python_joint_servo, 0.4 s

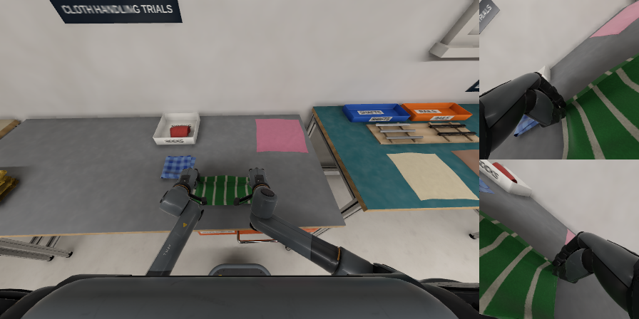R joints 4 30 -56 107 -34 -60 75, 490 -60 833, 32 0 -95, 95 1 32, 0, tips 17 40 124, 24 55 125, 6 57 124, -13 55 122. L joints -20 12 -23 112 -24 -38 35, 495 194 829, 33 1 -94, -94 -1 -33, 0, tips 16 -37 122, 24 -53 125, 6 -55 124, -13 -53 121. Torso joints 713. Base. Head 0 52. Camera 125 0 1461, 62 0 -79, 0 -100 0
right.servo_j([0.077, 0.518, -0.978, 1.871, -0.591, -1.056, 1.316])
right.gripper.move(0.000)
right.move_thumb(0.017, 0.040, 0.124)
right.move_index(0.024, 0.055, 0.125)
right.move_middle(0.006, 0.057, 0.124)
right.move_ring(-0.013, 0.055, 0.122)
left.servo_j([-0.343, 0.217, -0.399, 1.956, -0.417, -0.670, 0.605])
left.gripper.move(0.000)
left.move_thumb(0.016, -0.037, 0.122)
left.move_index(0.024, -0.053, 0.125)
left.move_middle(0.006, -0.055, 0.124)
left.move_ring(-0.013, -0.053, 0.121)
torso.move(0.713)
base.move(0.000, 0.000, 0.000)
head.move(-0.002, 0.908)

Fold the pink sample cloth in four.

right.servo_j([0.100, 0.510, -0.966, 1.873, -0.524, -1.076, 1.274])
right.gripper.move(0.033)
right.move_thumb(0.017, 0.022, 0.124)
right.move_index(0.026, 0.071, 0.125)
right.move_middle(0.006, 0.071, 0.125)
right.move_ring(-0.015, 0.071, 0.121)
left.servo_j([-0.304, 0.233, -0.401, 1.957, -0.367, -0.732, 0.587])
left.gripper.move(0.033)
left.move_thumb(0.017, -0.022, 0.124)
left.move_index(0.026, -0.072, 0.125)
left.move_middle(0.006, -0.071, 0.125)
left.move_ring(-0.015, -0.071, 0.121)
head.move(0.000, 0.908)
